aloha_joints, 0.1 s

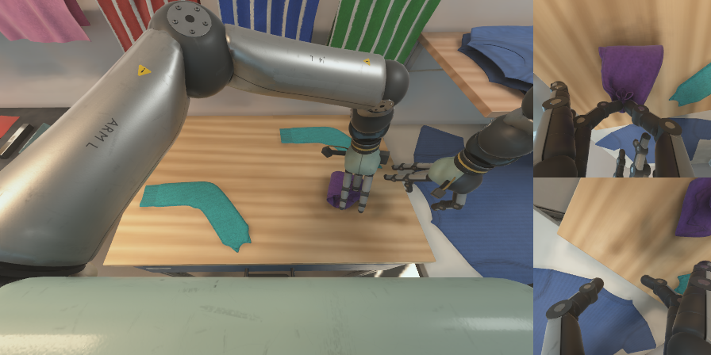R joints 145 80 -147 125 -84 5 88, 375 -430 897, 0 0 -100, 74 67 -1, 54, tips 0 -37 145, 23 100 131, 0 35 147, -23 102 129. L joints 105 -20 -106 74 -58 23 -14, 418 -259 899, -10 -23 -97, 91 -40 0, 0, tips 0 12 142, 23 -84 143, 0 -6 143, -23 -78 145. Torso joints 678. Base. Head 0 57. Camera 124 -3 1390, 54 0 -84, 0 -100 0
[1.825, -0.344, -1.856, 1.286, -1.018, 0.406, -0.248, 0.00, 0.000, 0.012, 0.142, 0.023, -0.084, 0.143, 0.000, -0.006, 0.143, -0.023, -0.078, 0.145, 2.536, 1.405, -2.572, 2.177, -1.464, 0.084, 1.537, 0.43, 0.000, -0.037, 0.145, 0.023, 0.100, 0.131, 0.000, 0.035, 0.147, -0.023, 0.102, 0.129, 0.678, 0.000, 0.000, 0.000, 0.001, 1.002]

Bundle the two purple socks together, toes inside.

[1.799, -0.365, -1.871, 1.259, -0.986, 0.410, -0.289, 0.00, 0.000, -0.012, 0.128, 0.023, -0.089, 0.139, 0.000, 0.027, 0.120, -0.023, -0.077, 0.145, 2.536, 1.405, -2.572, 2.177, -1.464, 0.084, 1.536, 0.43, 0.000, -0.037, 0.145, 0.023, 0.104, 0.128, 0.000, 0.035, 0.147, -0.023, 0.102, 0.129, 0.678, 0.000, 0.000, 0.000, 0.001, 1.000]
